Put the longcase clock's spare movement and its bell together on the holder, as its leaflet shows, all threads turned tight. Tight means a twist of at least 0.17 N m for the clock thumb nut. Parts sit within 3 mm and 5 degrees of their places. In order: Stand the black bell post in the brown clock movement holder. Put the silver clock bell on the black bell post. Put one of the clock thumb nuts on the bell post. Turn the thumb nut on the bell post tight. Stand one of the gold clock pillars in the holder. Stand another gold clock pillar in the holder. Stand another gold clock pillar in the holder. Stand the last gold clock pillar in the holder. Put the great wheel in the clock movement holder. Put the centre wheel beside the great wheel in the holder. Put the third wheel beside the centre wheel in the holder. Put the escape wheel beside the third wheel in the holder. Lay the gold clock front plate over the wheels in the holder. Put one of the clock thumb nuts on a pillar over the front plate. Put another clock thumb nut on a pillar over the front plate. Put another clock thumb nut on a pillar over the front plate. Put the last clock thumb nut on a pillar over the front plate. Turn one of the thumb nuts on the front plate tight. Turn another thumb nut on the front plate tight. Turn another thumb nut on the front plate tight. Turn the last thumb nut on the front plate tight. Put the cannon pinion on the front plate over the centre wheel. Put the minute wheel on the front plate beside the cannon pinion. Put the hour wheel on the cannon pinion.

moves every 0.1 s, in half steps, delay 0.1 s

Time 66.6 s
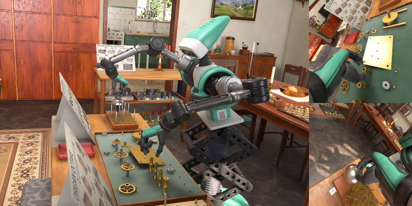C516 R456616686501600501569499572017t513529624i524560625m506563626r490543556l478541551e505543709 L509627520500600501589501454031t515476624i523430625m506430625r490460566l479461560e605561535

R500500500500494500500t499499500i500501500
R500500500499474498500t499498500i499502500m500502500e497504516
R502498499499450498500t500498500i499502500m500502500e495508537
R500498500500422500500t500495500i500507500m500505500r500499501l500499501
R498500501501402502500t501496500i500508499r500498504l500499504
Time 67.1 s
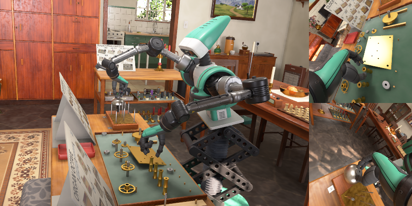C516 R456616686502600501555498583023t513526624i524563626m507565626r490543556l478541551e504544712 L509627520500600501589501454031t515476624i523430625m506430625r490460566l479461560e605560535

R500496500500392500500t501499500i500505500r500499503l500499503
R503498501500390500500t501501500r500499506l501498503
R501498502500390500500t501501500r500499505l501498503e519492582
R500500500500390500500m500500499r500499505l501499503e516514600
R500502500499390498500r500500502e520526607
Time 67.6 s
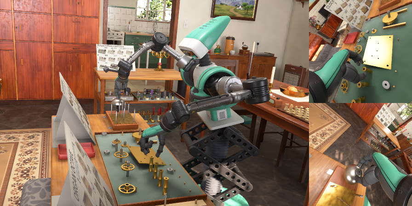C516 R456616686501600501465500594030t514524624i524569626m507570626r490540563l478539556e509537727 L509627520500600501589501454031t515476624i523430625m506430625r490460566l479461560e605561535

R501500502499390498500r500500502l500500502e529530608
R501500502500392500500
R501500502498392501500
R501502502497390499500e546554596
R501502502497390499500l501501501
